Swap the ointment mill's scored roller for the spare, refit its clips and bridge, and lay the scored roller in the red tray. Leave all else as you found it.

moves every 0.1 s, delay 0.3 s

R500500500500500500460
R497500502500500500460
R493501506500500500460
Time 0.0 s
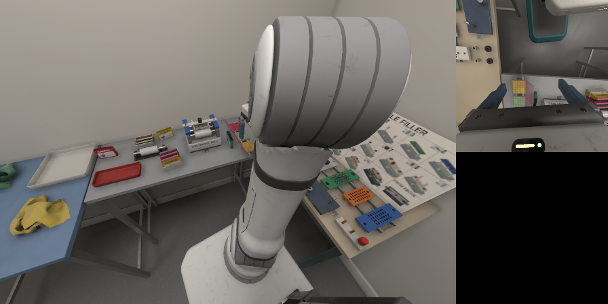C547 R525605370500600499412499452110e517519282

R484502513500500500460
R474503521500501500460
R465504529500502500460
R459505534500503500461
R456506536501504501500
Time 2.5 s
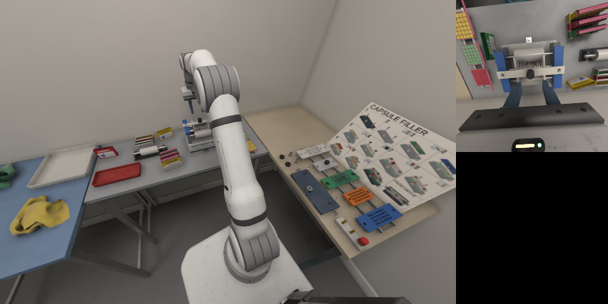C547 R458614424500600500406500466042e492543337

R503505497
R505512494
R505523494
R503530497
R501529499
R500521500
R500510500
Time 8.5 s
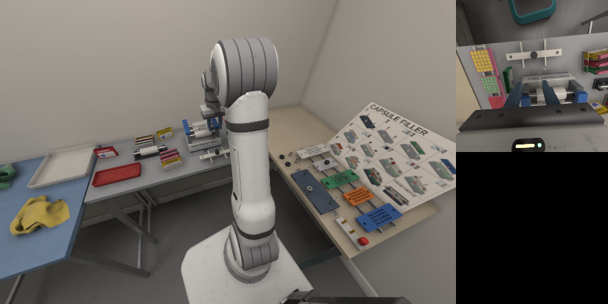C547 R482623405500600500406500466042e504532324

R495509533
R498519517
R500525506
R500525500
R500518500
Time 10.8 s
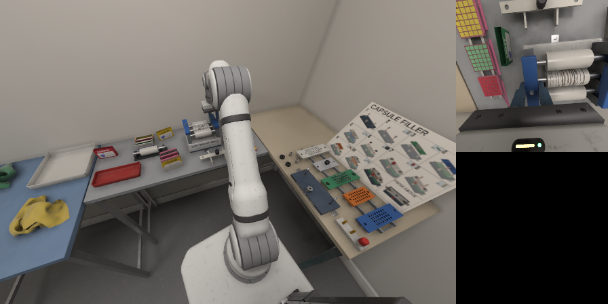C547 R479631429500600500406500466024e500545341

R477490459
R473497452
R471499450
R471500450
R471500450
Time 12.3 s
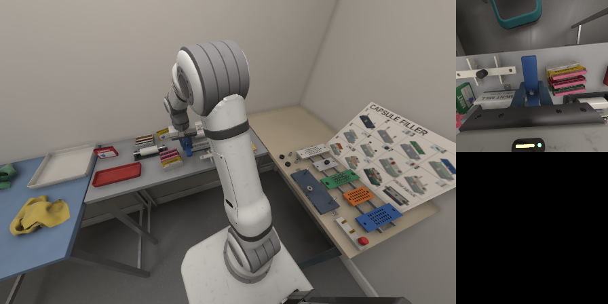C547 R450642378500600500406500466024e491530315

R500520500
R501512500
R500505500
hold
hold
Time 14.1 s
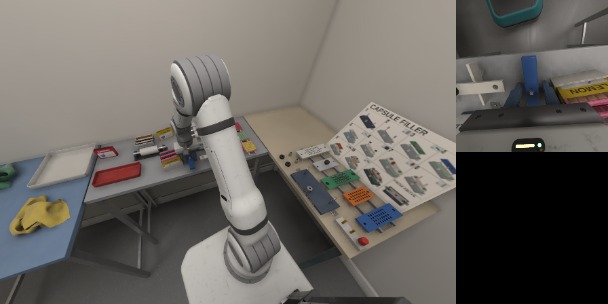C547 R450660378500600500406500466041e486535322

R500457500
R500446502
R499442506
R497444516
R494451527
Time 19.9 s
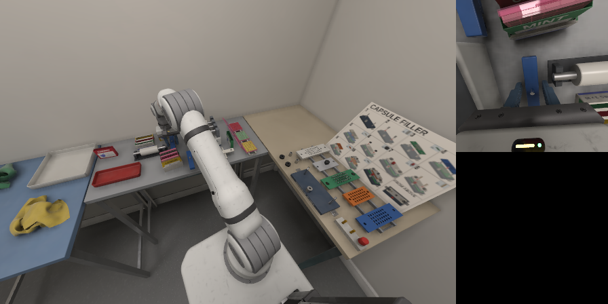C547 R418659409500600500406500466041e468560341

R506444501
R517447504500500500540
R531456508500500500540
R544472513500500500540
R553486516500500500540
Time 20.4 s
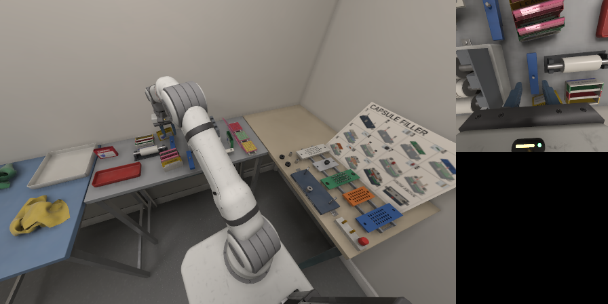C547 R421636410500600500406500466041e473552337

R557497517500500500540
R559500517500500499540
R554501515500500499535
R546503513
R531510509
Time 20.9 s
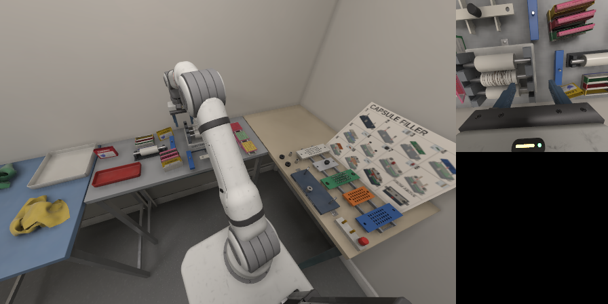C547 R446629418500600500406500466078e486545337

R516518505
R505522501
R500520500
R500513500
hold
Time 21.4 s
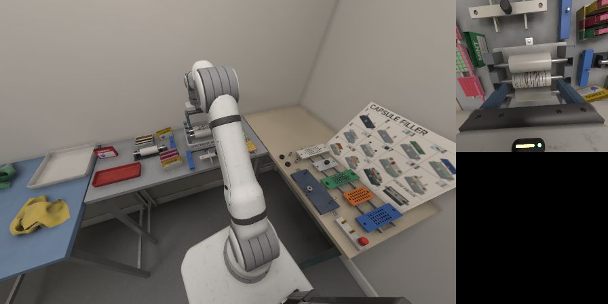C547 R460635422500600500406500466104e492545339

hold
hold
R500499500500500500460
R500500500500500500460
R500500500500500500460
R500500500500500500460
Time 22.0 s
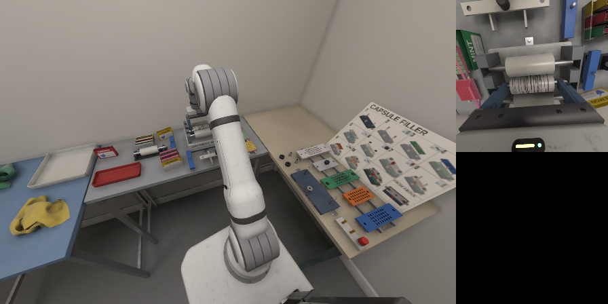C547 R460638422500600500406500466104e491546340

R500499500500500500490
R500499500500500500490
R500499500500500500490
hold
hold
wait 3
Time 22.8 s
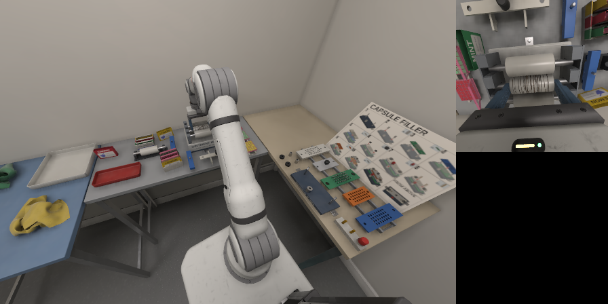C547 R460638422500600500406500466090e491546340

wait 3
R500493500
R500486499
R500474499
R499466498
R490466493
R479473486
R465484477
R457493471
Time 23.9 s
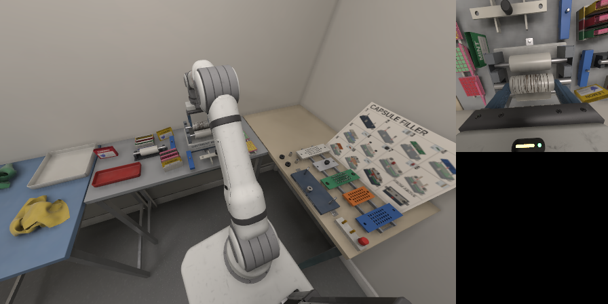C547 R460628421500600500406500466090e492543337

R451498467
R450499466500501501500
R450499467
R450498467
R450498467
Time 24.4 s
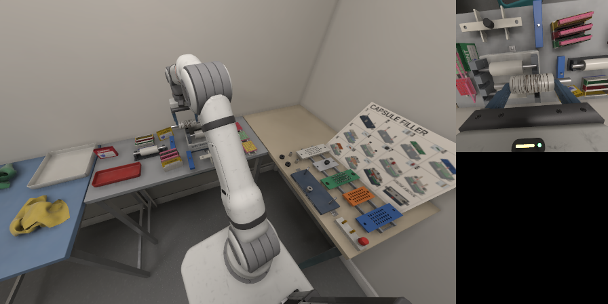C547 R440623408501600500406501466090e484540329

R450499466
R450499466
R450499467
R450499467499501500500
R450498467
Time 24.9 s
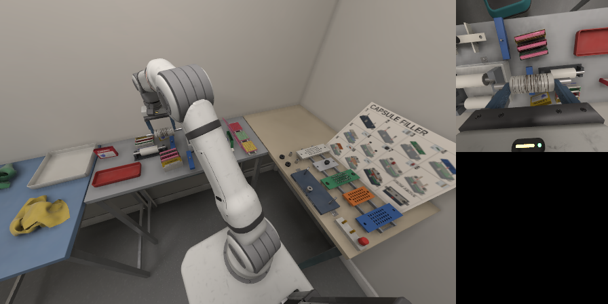C547 R415623392500600500406500467090e474541323

R450498466
R450498467
R451499467500500501500
R451500467
R453506468500501501500
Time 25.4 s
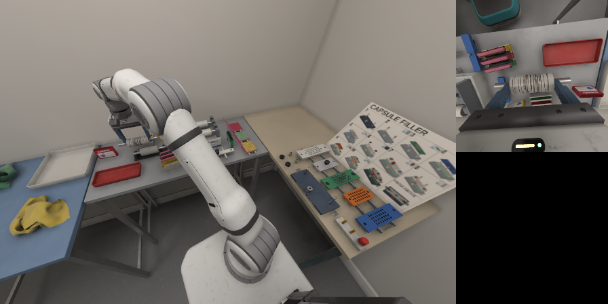C547 R390623375501600500405501467090e461547318

R456516471
R467531479
R479542486
R492542494
R498534498
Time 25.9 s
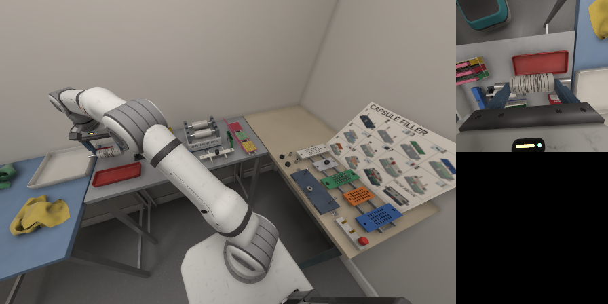C547 R367627359500600500405500468090e447558314

R500520500
R501510500
hold
R501499500
R500498500
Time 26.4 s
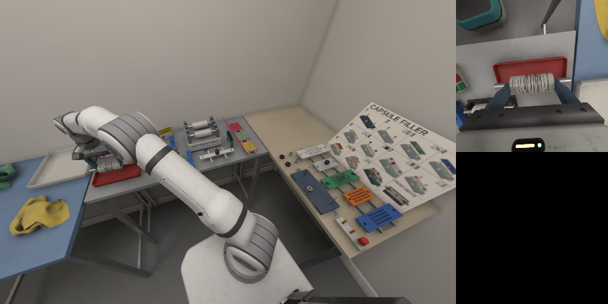C547 R363644357500600500405500468090e443562315

hold
hold
R501504500
R500511500
R500520500
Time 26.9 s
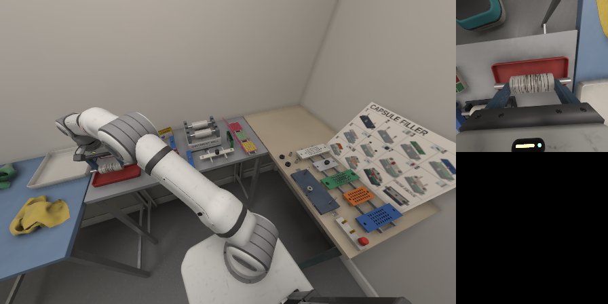C547 R363645357500600500405500468090e443562315

R500523500
R501520499
R500513500
R500505500
hold
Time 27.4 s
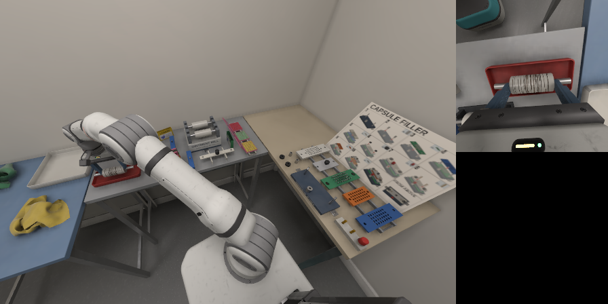C547 R363654357500600500405500468090e442565316

hold
hold
R500499500500500500514
hold
hold
hold
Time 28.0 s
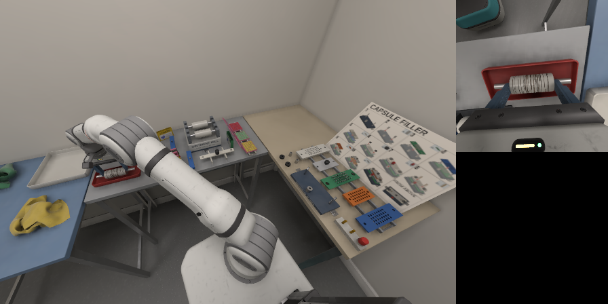C547 R363656357500600500405500468090e441566316

R500499500
R500494499
R501486500
R501473500
R503463503
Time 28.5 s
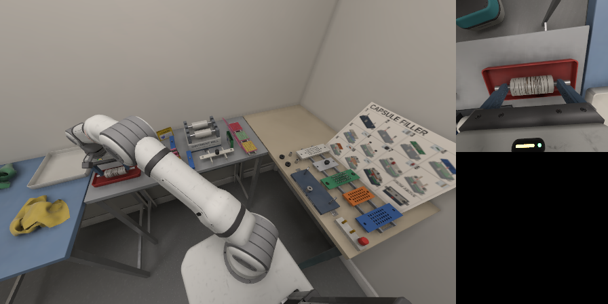C547 R363655357500600500405500468104e441565316

R511462513
R520469525
R529482538
R533492544500499500500
R536499547
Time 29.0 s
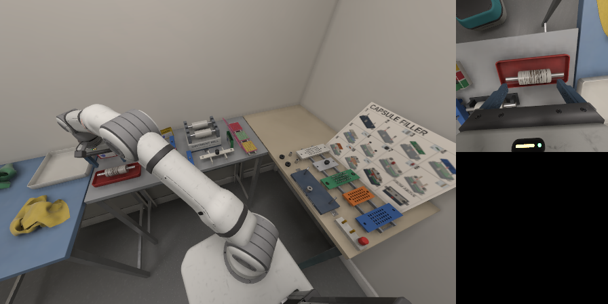C547 R367639362500600500405500468104e446560317

R536500547500499499500
R534500545
R531501541
R523506530
R514511518
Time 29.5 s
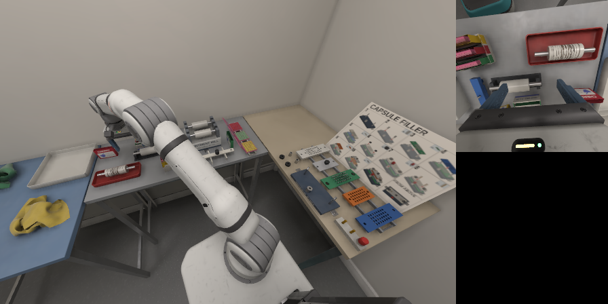C547 R384637385500600500406500467104e454559327

R505512507
R502509502
R500504500
R500502500
hold
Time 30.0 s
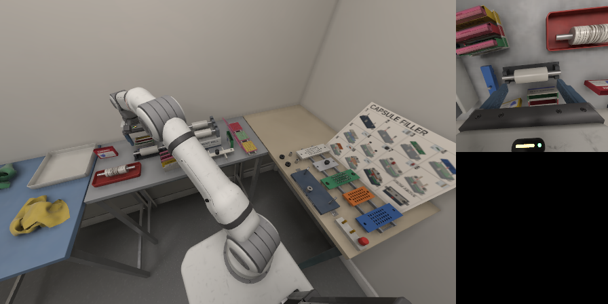C547 R390642393500600500406500467104e457561332

hold
R500500499
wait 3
R501504500500499500500
R502511500
R502520500500499500500
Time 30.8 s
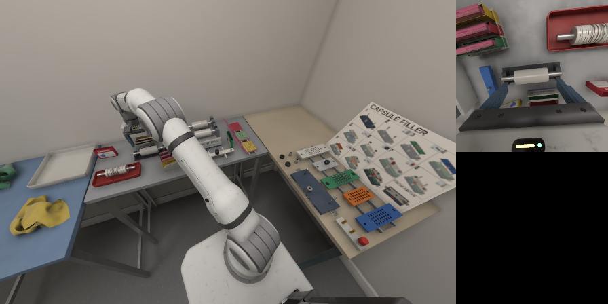C547 R390642393500600500406500467104e456561332

R501526500500499500500
R500524499
R499516500
R500507499
hold
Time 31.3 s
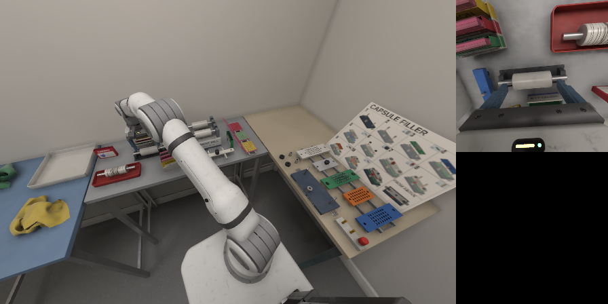C547 R391652393500600500406500465104e455563333

hold
R500499500500500500460
R500499500500500500460
R500499500500500500460
R500500500500500500460
R500500500500500500460
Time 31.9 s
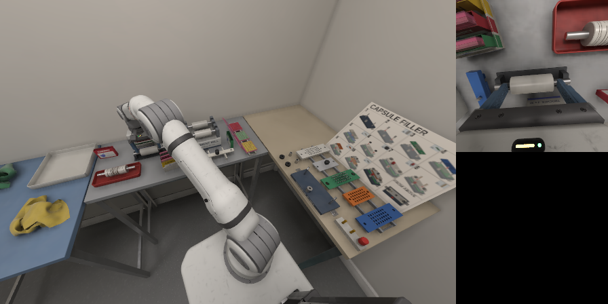C547 R391654393500600500406500465104e455564333

R500500500500500500490
R500500500500500500490
R500500500500500500490
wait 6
R500501500
hold
hold
R500495500
R500487500
R500471500
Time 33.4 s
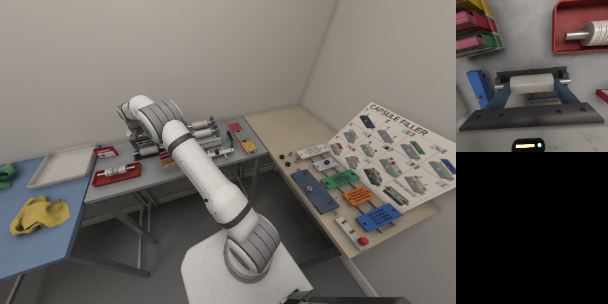C547 R391654393500600500406500465090e455564333

R501457500
R504445501
R509443503
R521450508
R534462513
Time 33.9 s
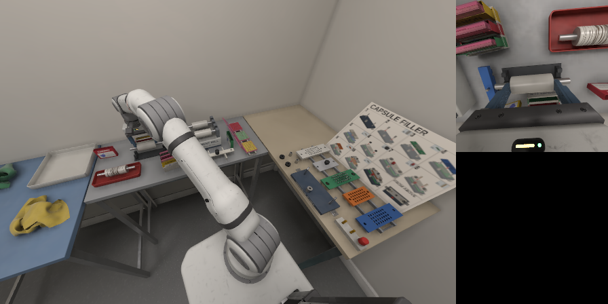C547 R391639393501600500406500465090e457559331

R547479518
R553490521
R556498522
R555499522
R555499522
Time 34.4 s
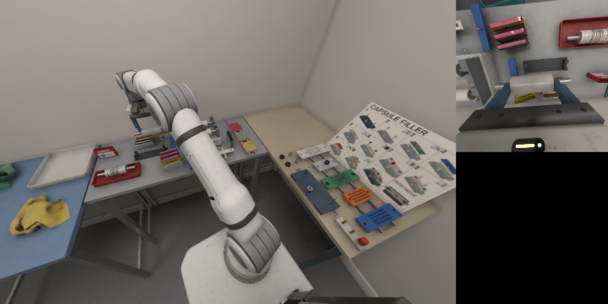C547 R409623401500600500406500465090e469550331

R556499521
R556498522
R556498522
R554498522
R552501520
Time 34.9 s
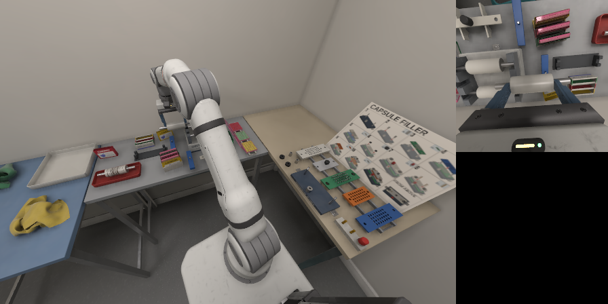C547 R436623412500600499406500465090e483544333

R541506516
R528510511
R514510505
R505507501
hold
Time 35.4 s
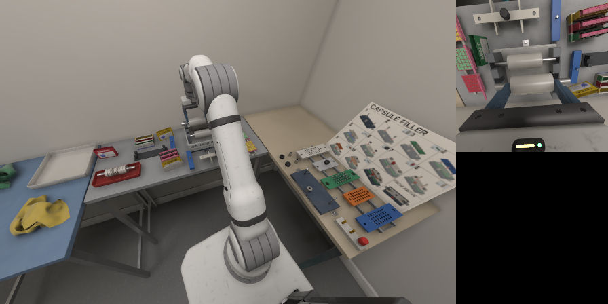C547 R459625421500600499406500465090e492543337

R499500500
R500499500
hold
hold
hold
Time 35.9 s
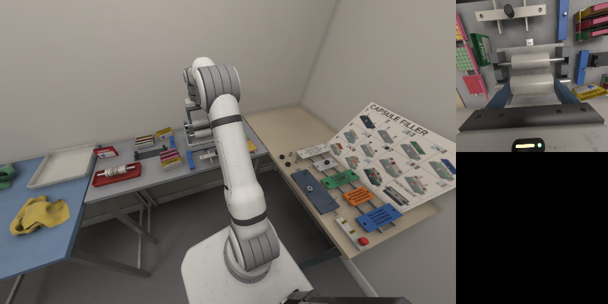C547 R460628421500600499406500465090e492544338

R500501500
R500503499
R500505499
R500506499
R500509499
R500512500
R500513500
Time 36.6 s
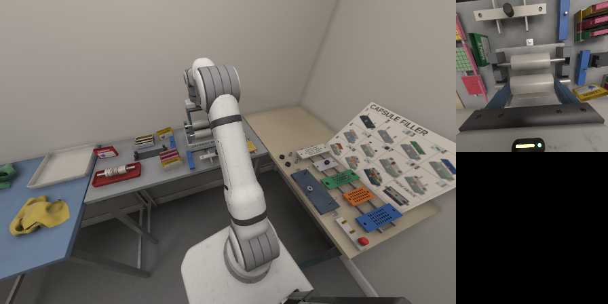C547 R460629421500600500406500465090e492544338

R500513500
R500511500
R500509500
R500505500
R500501500501500500500
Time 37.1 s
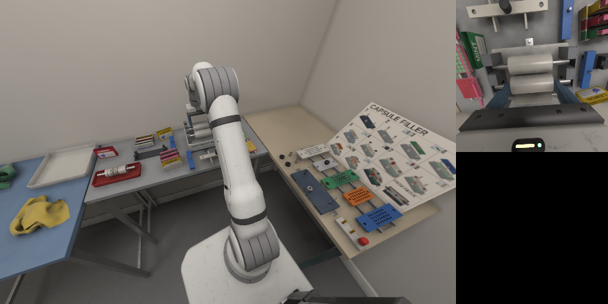C547 R460636421500600500406500466090e492546340

hold
hold
hold
R500500500500500500514
hold
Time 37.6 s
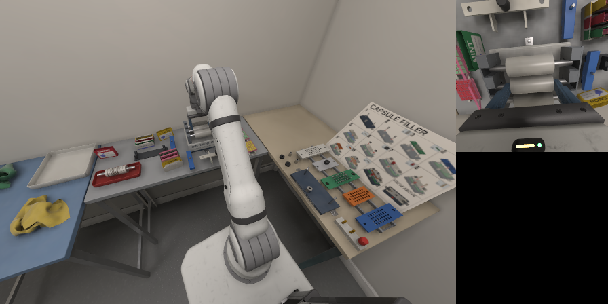C547 R460638421500600500406500466090e492546340

hold
hold
R500499500
R500493500
R500487499
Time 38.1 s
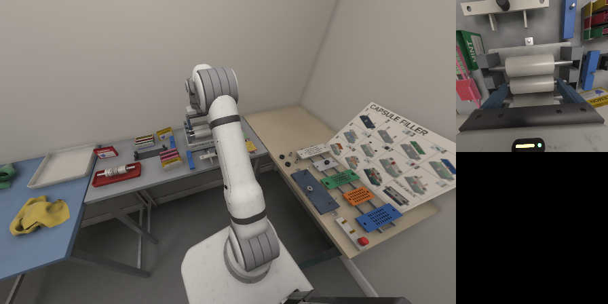C547 R460638421500600500406500466104e492546340

R496481498
R488481496500500500460
R473487492500500500460
R458494488500500500460
R447499485
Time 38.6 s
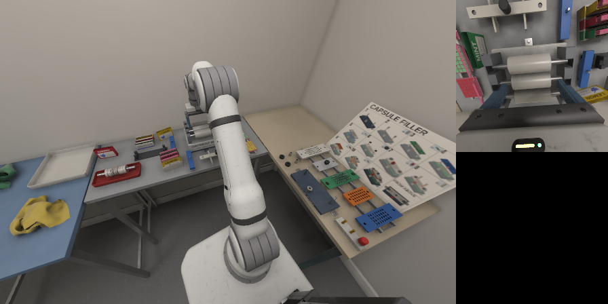C547 R458632421500600500406500466104e491544338

R443500484500500500460
R442503483499500500460
R444507484500500500464
R453522487
R465534490500500501500
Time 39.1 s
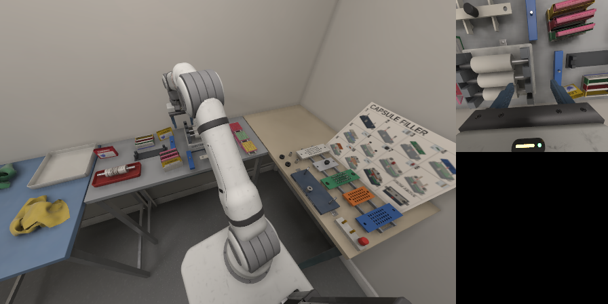C547 R433630414500600500406500466068e480548336

R481539495
R492534498
R498522499
R500512500
hold
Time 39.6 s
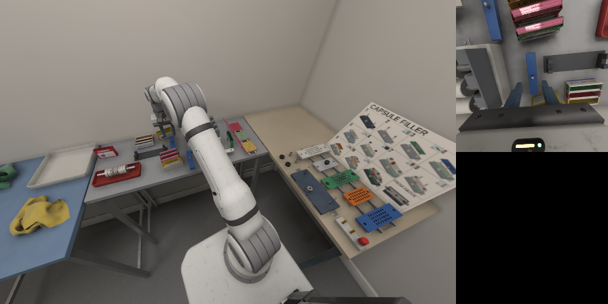C547 R418645409500600500406500466041e470555338

hold
hold
hold
R500505500
R500512500
R500521500
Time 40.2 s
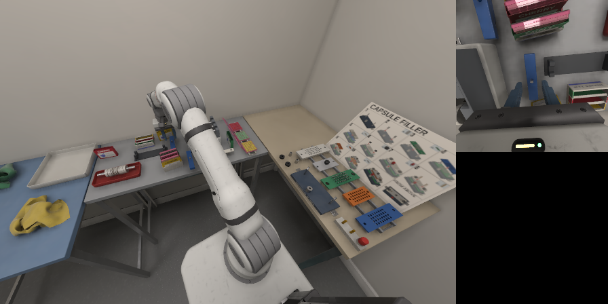C547 R418648409500600500406500466041e470556339

R500526500
R500523500
R500516500
R500507499
hold
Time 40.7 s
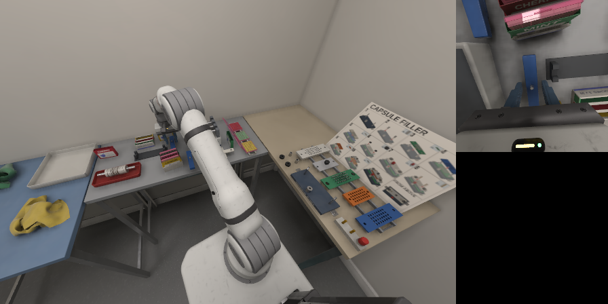C547 R418658409500600500406500466041e468560341

R500499500
R500499500500500500460
hold
hold
hold
hold
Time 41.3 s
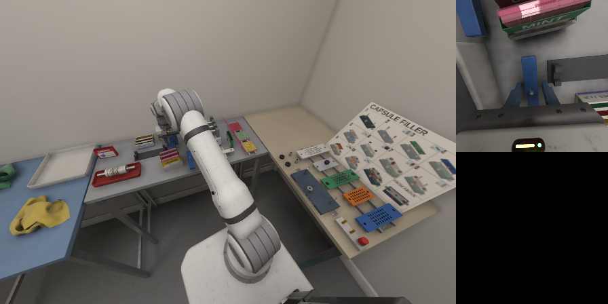C547 R418660409500600500406500466041e468560342

hold
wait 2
R500494500
R500486500
R501471500
R501459500
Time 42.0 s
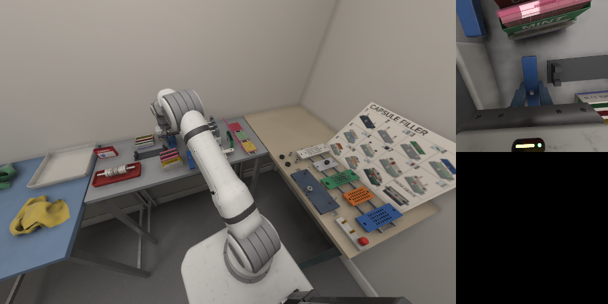C547 R418660409500600500406500466024e468560341

R502448500
R505443500
R515445503
R527453506
R540469510
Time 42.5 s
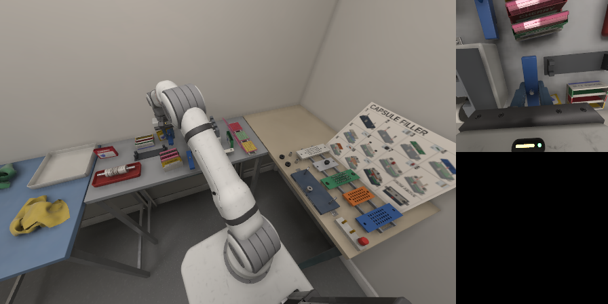C547 R418642409500600500406500466024e472553337

R548485511
R544498510
R534504508
R518507504
R507507502
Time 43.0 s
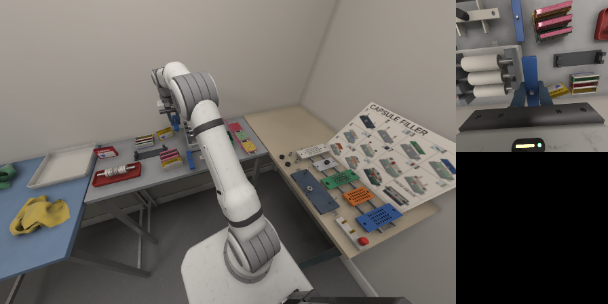C547 R435625413500600500406499466024e482545335

hold
hold
hold
R500504500
R500508500
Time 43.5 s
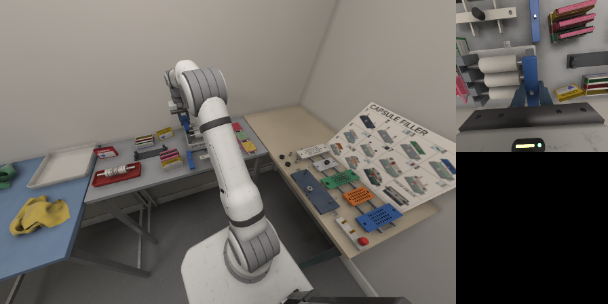C547 R442628415500600500406500466024e484545336

R500511500
R500511500
R500509499
R500507500
R499504500
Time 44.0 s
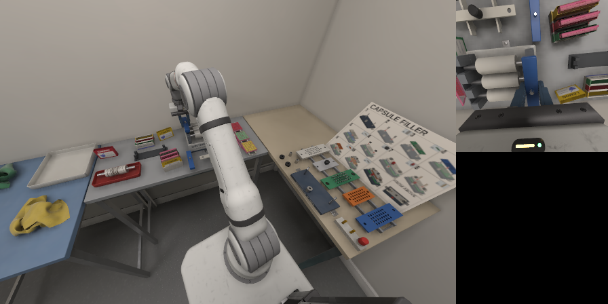C547 R442631415500600500406500466024e484546336

R498502499
R497503499
R497503499
R499503499
R500505500
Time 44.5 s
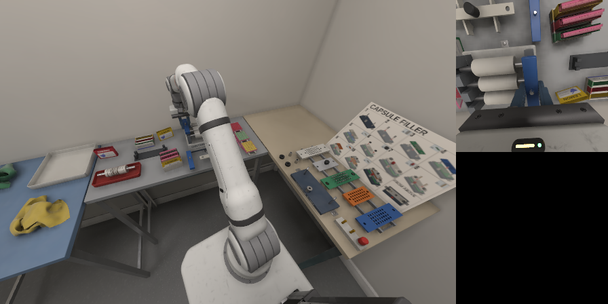C547 R441634415500600500406500466024e483546337

R500508500
R500512500
R501515500
R501518500
R500519500
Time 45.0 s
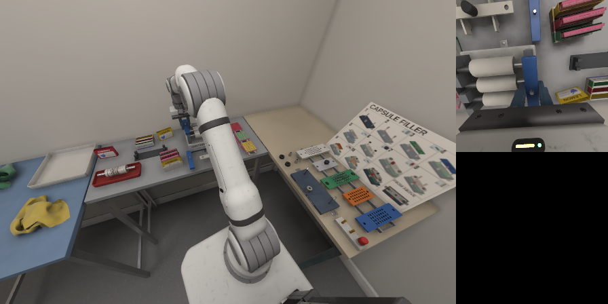C547 R441634416499600501406500466024e483546338

R500518500
R500513500
R500507500
R500502500
R500498500
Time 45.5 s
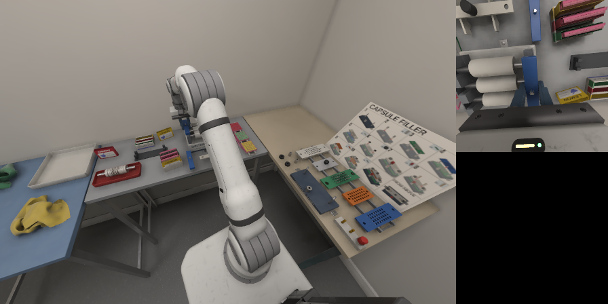C547 R441635416499600501406500466024e483546338

R500496500
hold
hold
R500496500499500499517
hold
hold
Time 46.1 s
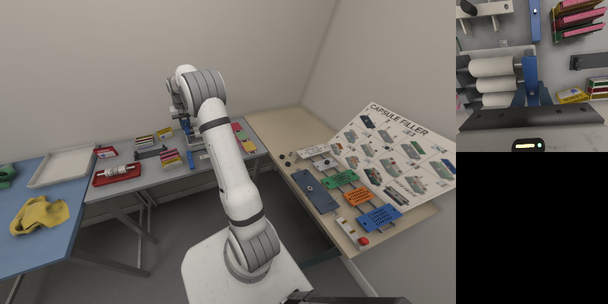C547 R442634415499600501406500466024e484546337

hold
R500500500500500500500
R500495499
R501488499
R501479499
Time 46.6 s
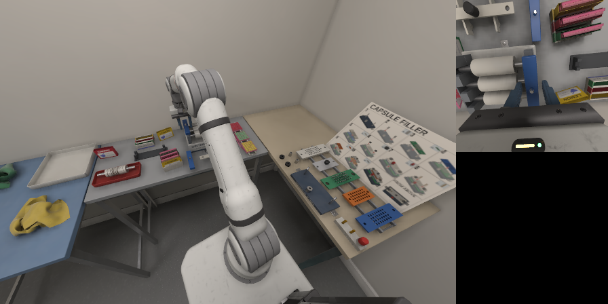C547 R441634415500600500406500466041e483546337

R501474498
R502478489
R504486477
R508494462
R510498452
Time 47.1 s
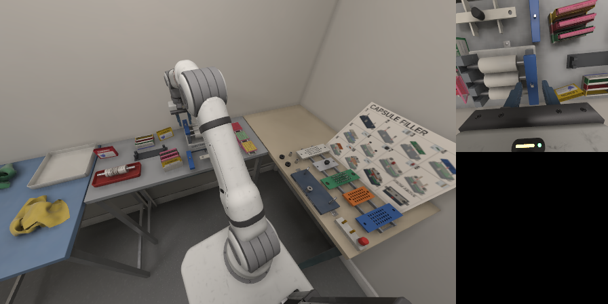C547 R442625414500600500406500466041e485543334

R512500446
R512504446
R510516451
R508530460
R505543474
